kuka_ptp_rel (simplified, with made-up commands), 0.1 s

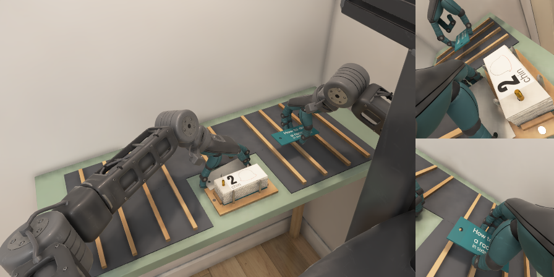R joints 34 35 -28 105 35 -80 28, 600 -216 887, 1 7 -100, 99 12 2, 47, tips 15 15 124, 24 77 126, 7 77 126, -10 42 61. L joints 64 24 -74 78 88 -57 -36, 572 -11 831, 0 -3 -100, -18 98 -3, 96, tips 16 24 116, 21 -111 122, 4 -109 124, -13 -106 121. Torso joints 365. Base. Camera -22 193 1469, 75 -20 -63, -31 -95 -6

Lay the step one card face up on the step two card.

R: GRIP(31.9)
L: PTP_REL {A1 0.27, A2 -0.04, A3 0.18, A4 -0.09, A5 0.14, A6 -0.33, A7 0.01}
L: SET_ring({ring_x 0.9, ring_y -1.2, ring_z -0.7})
